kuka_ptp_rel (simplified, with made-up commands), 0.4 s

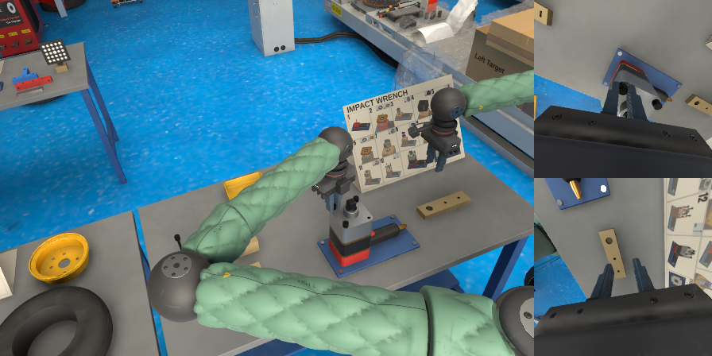R joints 84 54 -87 127 -94 91 -7, 611 -196 171, 0 0 -100, 98 -19 0, 34. L joints 93 50 -95 123 90 -86 77, 641 163 189, 0 0 -100, 7 -100 0, 14. Torso joints 666. Camera 3 675 1035, 66 -33 -67, -52 -85 -9

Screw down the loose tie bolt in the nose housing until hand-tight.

R: PTP_REL {A1 0.78, A2 0.02, A3 0.53, A4 0.07, A5 1.06, A6 0.66, A7 0.03}
L: PTP_REL {A1 1.65, A2 -0.19, A3 -0.57, A4 -0.08, A5 1.32, A6 -0.30, A7 -44.69}
L: GRIP(6.6)
SET_torso({t1 -11.6})
